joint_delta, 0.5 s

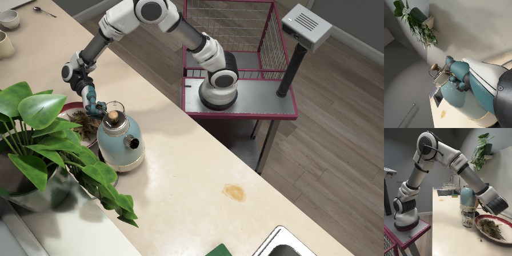R joints 86 35 10 102 70 103 -50, 554 -491 229, 30 95 0, 95 -30 6, 0, tips 54 100 78, 23 46 76, 6 35 57, -12 45 64. Camera 1175 -284 1099, -54 5 -84, 1 100 5

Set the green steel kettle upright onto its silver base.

R520523496470518509503500t501500500i499500496m499504497r500501498
